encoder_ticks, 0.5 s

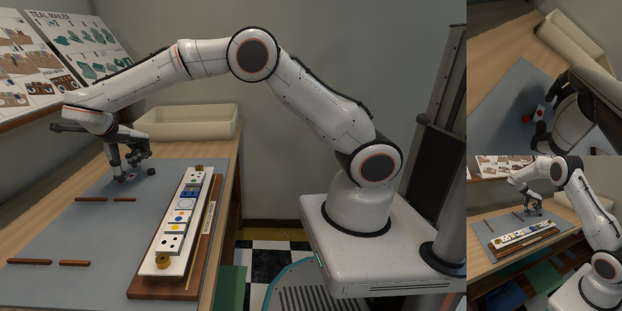R joints 5 41 68 -65 91 76, 725 -196 32, -1 0 -100, -13 -99 0, 28, tips 23 32 154, 24 101 156, 9 62 105, -14 57 94, -30 55 85. Torso joints 362. Base. Camera 371 519 429, 1 -90 -45, -100 2 -6
2109,2520,2816,1308,3086,2915,28,23,32,154,24,101,156,9,62,105,-14,57,94,-30,55,85,362,0,0,2048

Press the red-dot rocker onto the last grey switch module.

2110,2532,2836,1316,3053,2947,28,23,32,154,24,101,156,9,62,104,-14,57,94,-30,56,85,362,0,0,2048
